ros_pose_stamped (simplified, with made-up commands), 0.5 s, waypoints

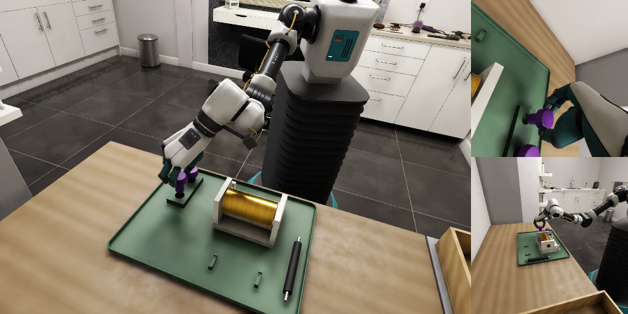R 578 -519 89, -24 -25 -94, 74 -67 -1, 29, tips 15 24 124, 24 69 126, 6 69 125, -10 40 61, -21 40 55. Base. Camera 1081 -430 538, -79 7 -61, 3 100 7
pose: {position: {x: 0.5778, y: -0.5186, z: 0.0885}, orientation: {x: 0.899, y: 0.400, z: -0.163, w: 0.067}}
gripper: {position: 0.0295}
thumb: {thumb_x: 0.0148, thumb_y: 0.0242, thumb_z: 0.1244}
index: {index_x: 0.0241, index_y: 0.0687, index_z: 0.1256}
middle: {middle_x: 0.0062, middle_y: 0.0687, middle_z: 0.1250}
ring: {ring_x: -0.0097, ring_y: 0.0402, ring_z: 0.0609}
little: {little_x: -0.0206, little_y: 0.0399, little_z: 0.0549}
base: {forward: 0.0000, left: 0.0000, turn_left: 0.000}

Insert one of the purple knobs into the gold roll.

pose: {position: {x: 0.5794, y: -0.5126, z: 0.0906}, orientation: {x: 0.899, y: 0.436, z: -0.013, w: -0.040}}
gripper: {position: 0.0142}
thumb: {thumb_x: 0.0168, thumb_y: 0.0453, thumb_z: 0.1184}
index: {index_x: 0.0222, index_y: 0.0567, index_z: 0.1226}
middle: {middle_x: 0.0062, middle_y: 0.0597, middle_z: 0.1220}
ring: {ring_x: -0.0097, ring_y: 0.0412, ring_z: 0.0574}
little: {little_x: -0.0210, little_y: 0.0408, little_z: 0.0517}
base: {forward: -0.0001, left: 0.0000, turn_left: 0.000}
